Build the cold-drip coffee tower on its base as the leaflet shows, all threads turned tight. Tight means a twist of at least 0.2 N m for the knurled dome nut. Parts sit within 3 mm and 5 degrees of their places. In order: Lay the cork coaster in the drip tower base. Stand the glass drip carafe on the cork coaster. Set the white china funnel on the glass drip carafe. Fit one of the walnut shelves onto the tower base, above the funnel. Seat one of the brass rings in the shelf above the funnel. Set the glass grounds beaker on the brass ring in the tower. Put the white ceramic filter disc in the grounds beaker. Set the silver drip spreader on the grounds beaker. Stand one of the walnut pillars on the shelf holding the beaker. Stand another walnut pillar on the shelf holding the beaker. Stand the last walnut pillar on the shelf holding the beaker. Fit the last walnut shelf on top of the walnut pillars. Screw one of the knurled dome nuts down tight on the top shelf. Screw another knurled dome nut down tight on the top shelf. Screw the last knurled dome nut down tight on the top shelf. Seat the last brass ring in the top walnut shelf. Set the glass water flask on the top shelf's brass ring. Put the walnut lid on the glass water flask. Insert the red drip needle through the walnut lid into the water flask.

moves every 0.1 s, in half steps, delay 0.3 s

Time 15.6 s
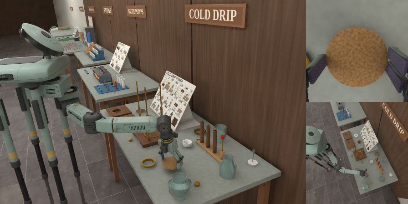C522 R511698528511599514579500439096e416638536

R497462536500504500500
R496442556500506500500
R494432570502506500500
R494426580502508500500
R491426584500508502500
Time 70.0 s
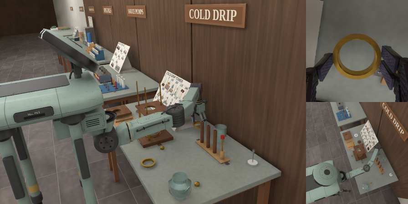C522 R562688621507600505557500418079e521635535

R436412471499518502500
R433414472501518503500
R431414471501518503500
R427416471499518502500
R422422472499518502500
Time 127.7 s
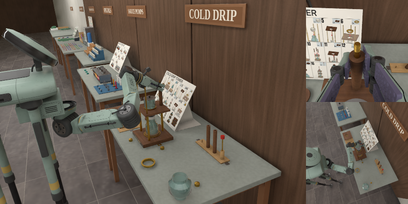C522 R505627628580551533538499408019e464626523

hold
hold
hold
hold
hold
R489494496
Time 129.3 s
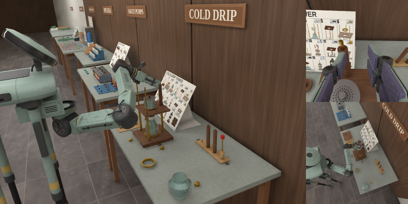C522 R500615612577555533539500408036e459624511

R576562441501500498500
R570570447502500497514
R568576448502502497500
R567578450503502495500
R563578453
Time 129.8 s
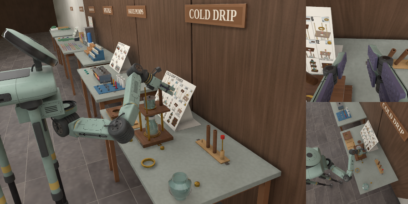C522 R521626595575558534541500409036e454639499

R566580452500502496500
R565580453501502494500
R565580453
R564580455502502497500
R562574459503502495500
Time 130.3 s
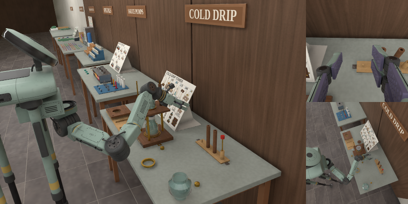C522 R538646582577554533540500408050e449656493

R562572463
R553560470500502496500
R538542480
R522526489
R509510496
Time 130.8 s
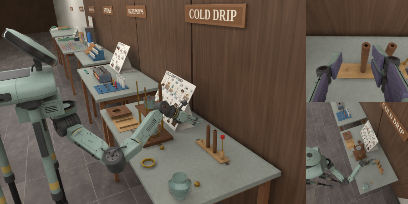C522 R555666572579551533539500408050e445667493

hold
hold
hold
hold
R516510509
R532520516
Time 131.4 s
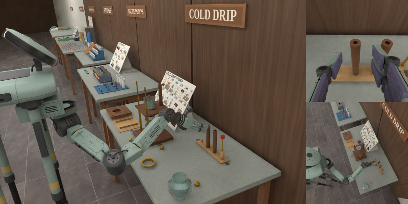C522 R559671570580550533538500408050e445669493

R539526520
R540526518501500498500
R536524518
R531520515
R518510508
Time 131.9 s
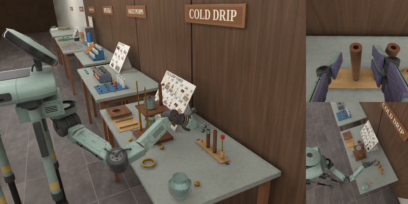C522 R566675573580550533538500408050e449670499

hold
R500500500
R498500499500500500463
hold
R500500500
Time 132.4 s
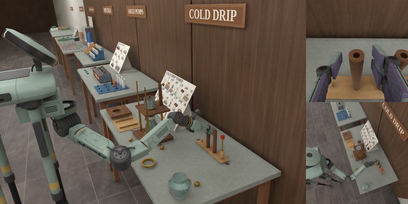C522 R570678575580550533538500408050e451670502

hold
hold
hold
hold
hold
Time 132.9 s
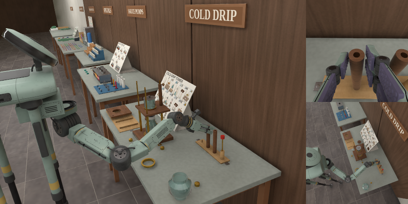C522 R570678575580550533538500408021e451670502

R500498500
R500482500500500500490
R500466500
R500454500
R499452502
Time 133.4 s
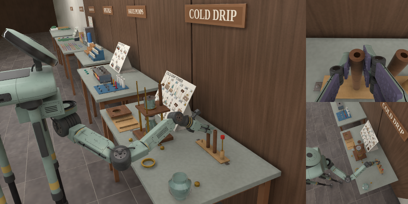C522 R570677575580550533538500408020e452669502

R500460500
R500468500
R500484500
hold
hold
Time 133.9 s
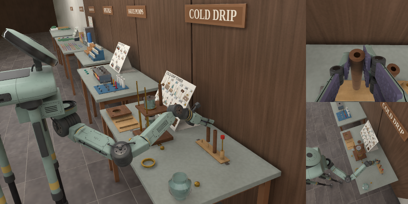C522 R570666575580550533538500408020e453663502

R486482508
R470464518500498500500
R450444527500496500500
R440438533500494500500
R431432537500494500500
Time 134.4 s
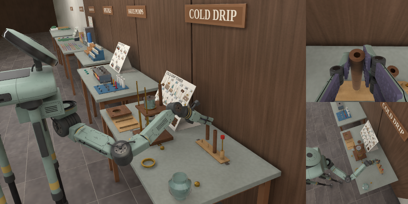C522 R567662577580550534539500408020e453662501

R428432540499494502500
R424432542499494502500e502458492
R423432544500494500500
R424432542500494500500
R423432544500494500500
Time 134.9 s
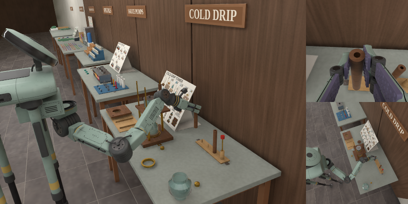C522 R549645587578550537543500410020e453654499

R426434543499494502500
R426434543499494502500
R425434545500494500500
R423434544500494500500
R424432542500494500500
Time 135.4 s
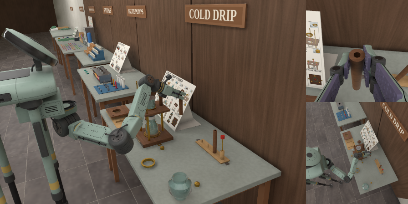C522 R529627598576550541548499412020e455643500

R424432542500492500500
R423432544500492500500
R423434544502494501500
R426436543500494500500
R423434544500494500500
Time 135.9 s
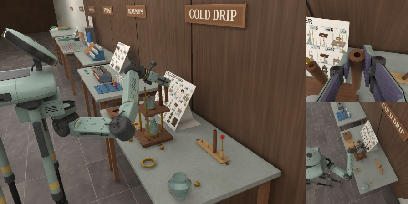C522 R509609609574550545553499415020e457629506

R423434544500494500500
R420434545500494500500
R423438544500494500500
R420442545500494500500
R423454544500494500500
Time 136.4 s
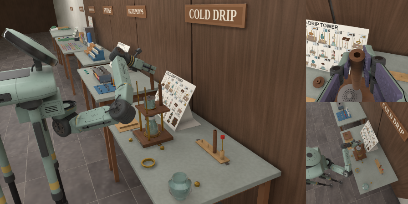C522 R489593620572550549557499418020e458612516

R429466541
R448488528500496500500
R464504519
R484508507
hold
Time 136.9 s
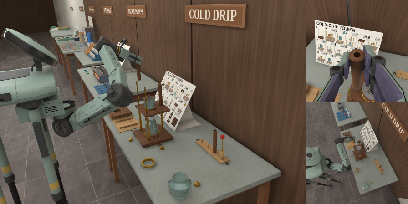C522 R470582631570550552560499420020e455599527

R500500500
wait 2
R502504501
R502510501502500501500
R500512500
R500512500
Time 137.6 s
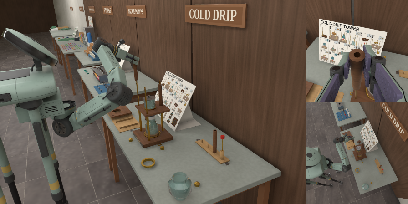C522 R468583632569550552561499421020e455599528

R499512502
R500512500
hold
R500502500
hold
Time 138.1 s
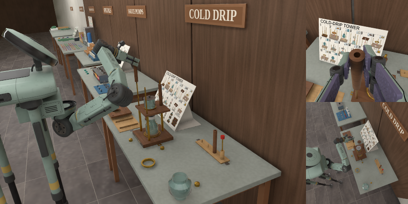C522 R468586632569550553561500421020e456600527

hold
R500524500
R500548500e513528493
R500564500
R500570500499500502500
R500572500
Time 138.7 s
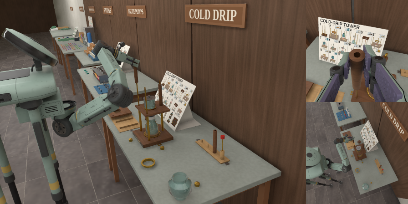C522 R468590632569550553561500421020e457603526

R500570500
R500570500
R501572498
R499570497
R498570499497500501500
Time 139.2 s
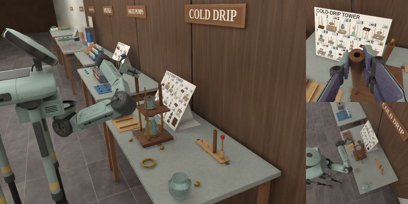C522 R468608632569550553561500421020e460612523

R500560500
R500544500
R498524499
hold
hold
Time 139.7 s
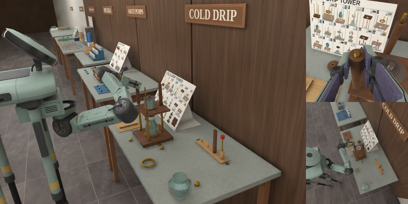C522 R468625632569550552561499421020e461619520

R500500500
R500500500500500500515
hold
hold
hold
hold
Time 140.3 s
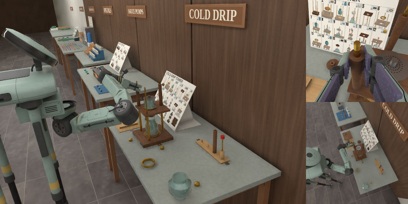C522 R468627632569550552561499421023e462620520

hold
R497498496
R484488487
R468478475
R460470464499500502500
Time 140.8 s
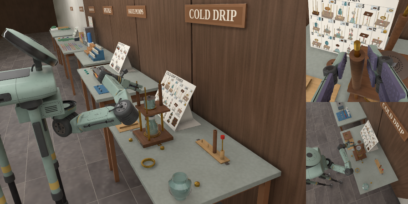C522 R468627632569550552561499421035e461619520

R463470452
R480480429497504505500e483508456
R499492408495508509500e479526436
R522504398494510510500e473544421
R536514394493512508500e466554413
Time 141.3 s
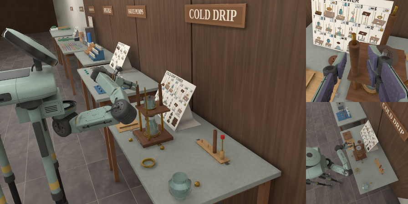C522 R460621621569551551560500420035e458618514

R550524397494512506500e461568417
R559530402494512506500
R566534413497512505500
R575540423499512502500
R585544437498512499500
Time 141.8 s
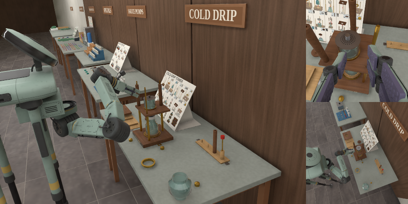C522 R469625595570558543552500415035e449633493

R591546447499514497515
R594546458499514497500
R597546465500514496500
R601548467500514496500
R602550469502512497500
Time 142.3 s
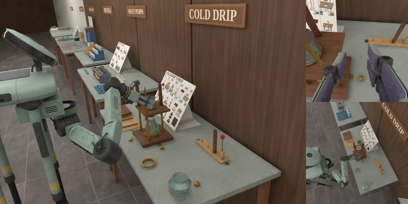C522 R491636578574558534543499410041e440650482

R601548471502512497500
R602548472503514495500
R602548472501514494500
R598548472501512494500
R601550471500514496500
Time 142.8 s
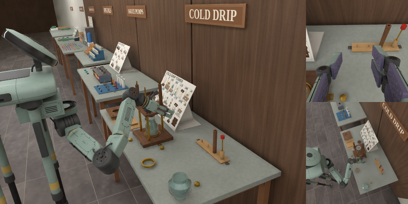C522 R518648570579556526532500405050e439661483

R601548474502514497500
R603548475503514495500
R598546476501512494500
R595546477500512496500
R585540483500510496500
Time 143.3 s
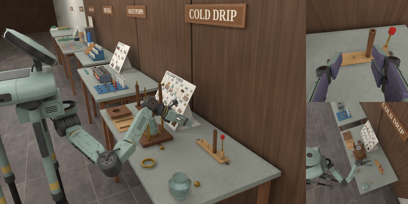C522 R544661563583553518521500402050e442667488

R566532488502508497500
R545522493
R524510497
R507502499499502497500
hold
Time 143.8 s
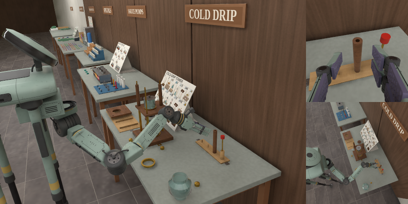C522 R564671558585551512514501401050e447670495

hold
hold
hold
R519510503
R536520506
R544526508
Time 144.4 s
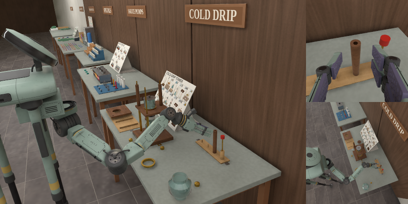C522 R564671558586550511513500401050e447670496

R542526507
R537524507
R531520506
R519510503
R506502501
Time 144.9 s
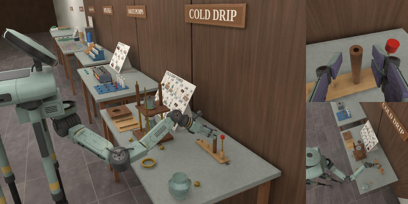C522 R574677560586550511513500401050e451670502

hold
R501500498500500500462
hold
R500500500
hold
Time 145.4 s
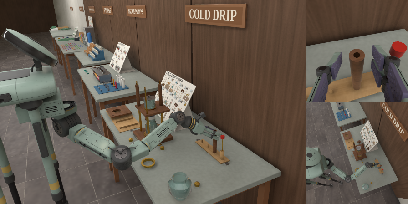C522 R577678560586550511513500401047e452670503

hold
hold
hold
hold
R500498500
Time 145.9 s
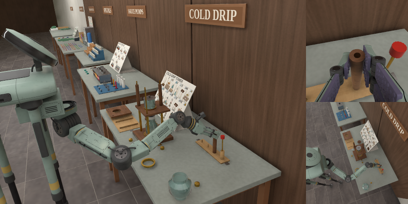C522 R577678560586550511513500401019e452670503

R500484500500500500490
R500466500
R500454500e507468495
R500452500
R500460500
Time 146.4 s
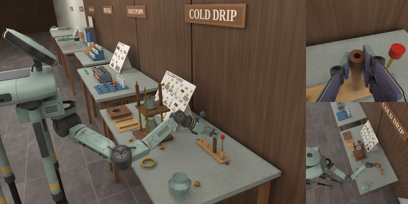C522 R577675560586550511513500401019e453669503

R500468500
R500484500
hold
hold
hold
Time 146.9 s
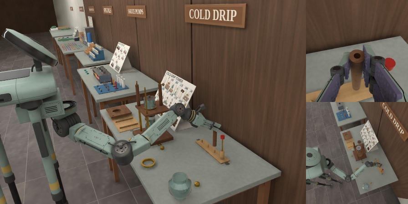C522 R576666560586550511513500401019e454663503

R485482506500496500500
R470460513500494500500
R453440519500492500500
R441432524499490502500
R432428528499488502500
R428426531499488502500
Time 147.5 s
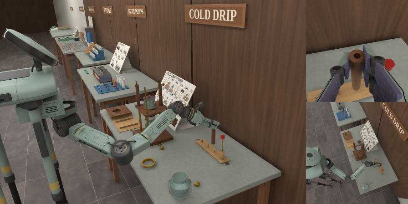C522 R572660562586550513515500401019e453661500

R426426534499488502500
R427426533500488500500
R425428532500486500500
R424428533499486502500
R424426534499486502500
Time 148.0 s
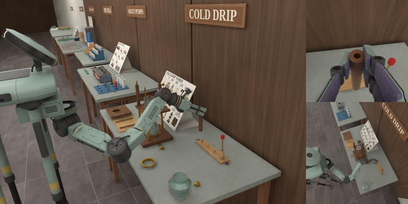C522 R554641570584550522525499403019e451653495

R424426534500488500500
R424426534500488500500
R424426534500486500500
R424426534502486501500
R423426533502486501500
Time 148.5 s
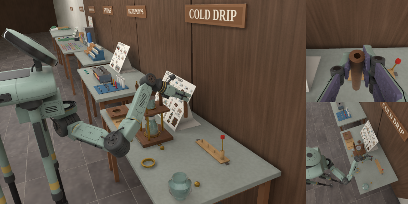C522 R534622578581550531536499407019e451642494

R424428534500486500500
R424428534500488500500
R422426534500488500500
R422430534500486500500
R422432534500486500500
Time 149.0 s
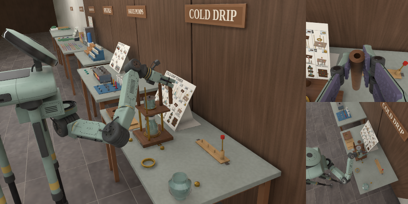C522 R514603587577550541547499412019e451630495

R420436533500488500500
R421448532500488500500
R425462527499488502500
R445486520499492502500
R465502513
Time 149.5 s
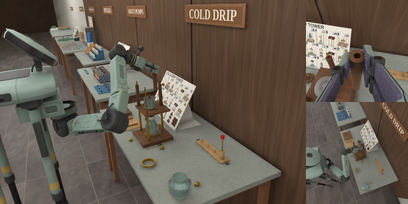C522 R493585595572550549557499418019e450616500

R483508506502498501500
hold
hold
hold
R502504501
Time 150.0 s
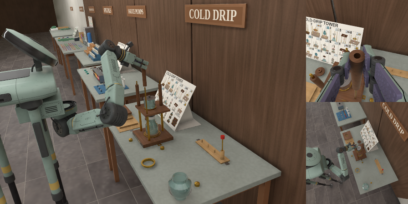C522 R482583599569550552561499420019e450613501

R502508501498500499500
R501510498
R501510498
R500512500
R500512500
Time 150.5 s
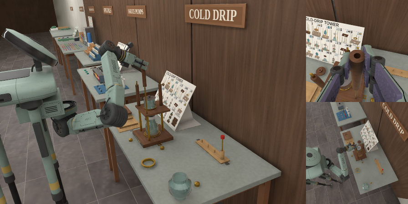C522 R482584599569550552561499421019e450614501

R500508500
hold
hold
R500524500
R500548500
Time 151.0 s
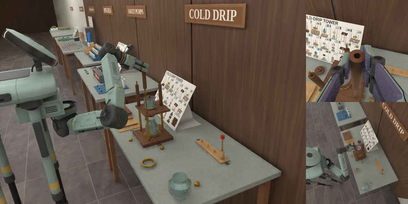C522 R482587599569550552561499421019e450615500

R500566500e506548485
R500570500e507552488
R500572500
R500572500
R500572500
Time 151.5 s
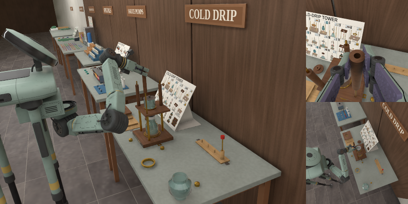C522 R482597599569550552561499421019e451624497

R498572499
R498572499
R500570500
R500558500499500502500
R500546500
